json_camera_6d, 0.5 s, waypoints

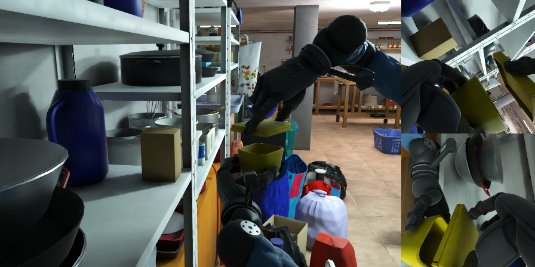R 122 -21 677, -39 71 59, -77 11 -63, 59, tips 17 -5 124, 28 97 125, 6 45 63, -14 43 56. L 113 67 688, 68 -33 65, 72 15 -68, 57, tips 17 -12 124, 27 -86 125, 6 -84 125, -13 -42 57. Camera 321, -1 -98 -22
{"right": {"position": [0.122, -0.021, 0.677], "rotation": [0.511, 0.696, -0.504, -0.768, 0.107, -0.632], "gripper": 0.059, "thumb": [0.017, -0.005, 0.124], "index": [0.028, 0.097, 0.125], "middle": [0.006, 0.045, 0.063], "ring": [-0.014, 0.043, 0.056]}, "left": {"position": [0.113, 0.067, 0.688], "rotation": [-0.127, -0.933, -0.337, 0.718, 0.148, -0.680], "gripper": 0.057, "thumb": [0.017, -0.012, 0.124], "index": [0.027, -0.086, 0.125], "middle": [0.006, -0.084, 0.125], "ring": [-0.013, -0.042, 0.057]}}

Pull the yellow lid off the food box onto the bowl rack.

{"right": {"position": [0.086, -0.022, 0.676], "rotation": [0.525, 0.696, -0.490, -0.750, 0.106, -0.653], "gripper": 0.044, "thumb": [0.021, 0.032, 0.124], "index": [0.024, 0.057, 0.123], "middle": [0.006, 0.045, 0.063], "ring": [-0.013, 0.043, 0.056]}, "left": {"position": [0.133, 0.084, 0.688], "rotation": [-0.127, -0.933, -0.338, 0.718, 0.149, -0.680], "gripper": 0.042, "thumb": [0.021, -0.048, 0.115], "index": [0.025, -0.065, 0.123], "middle": [0.006, -0.066, 0.121], "ring": [-0.013, -0.041, 0.057]}}
